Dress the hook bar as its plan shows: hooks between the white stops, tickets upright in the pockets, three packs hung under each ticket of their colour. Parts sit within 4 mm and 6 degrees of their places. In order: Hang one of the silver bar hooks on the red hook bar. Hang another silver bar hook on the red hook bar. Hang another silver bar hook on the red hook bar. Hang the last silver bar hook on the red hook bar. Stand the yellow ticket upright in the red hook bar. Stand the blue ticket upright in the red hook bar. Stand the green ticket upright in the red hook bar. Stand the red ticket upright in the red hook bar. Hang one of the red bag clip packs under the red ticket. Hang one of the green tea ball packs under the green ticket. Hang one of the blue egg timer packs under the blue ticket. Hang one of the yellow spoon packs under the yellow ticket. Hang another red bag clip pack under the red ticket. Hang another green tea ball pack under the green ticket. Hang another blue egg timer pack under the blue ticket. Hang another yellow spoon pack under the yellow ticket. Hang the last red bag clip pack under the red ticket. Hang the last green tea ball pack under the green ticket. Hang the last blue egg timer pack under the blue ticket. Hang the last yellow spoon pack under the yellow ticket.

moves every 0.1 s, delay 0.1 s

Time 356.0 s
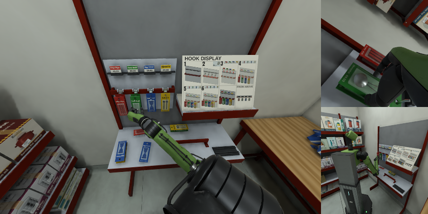C538 R461607382493503600400501493029t514516624i515576626m507545563r490543556e544631298 E456538

Rt500497500i500504500m500499503r500499503
Rm500499507r500499505
R500500499t500498500i500504500m500499509r500499505
R500500495t500496500i500505500r500499505
R501499490500499499500m500500505r500499505
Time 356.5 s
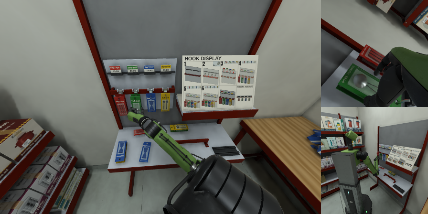C538 R461608381492504600400501492036t514512624i515582626m507543571r490542562e544631297 E456538

R501499484499499499500t501497500r500498504
R502500478498498499500
R505503473497498499500
R508507470495498500500r500500501
R513516471490499500500
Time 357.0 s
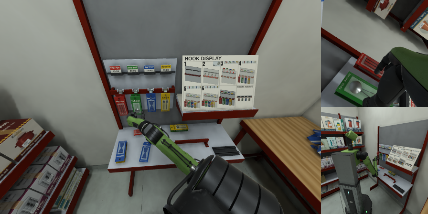C538 R464609369489508599401502489040t515509624i515584626m507543574r490540566e549632291 E456538

R518524475487501500500
R521530481485502501500
R523533487483504502500
R524533491483505501500
R523531493485505501500
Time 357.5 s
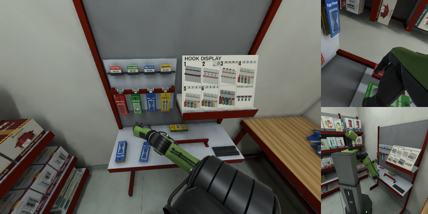C538 R475625359494535593400498494040t515509624i515584626m507543574r490540566e564628287 E456538

R520526495487505501500
R516521497489505501500
R512515498492504501500
R508510499495503500500
R504505499
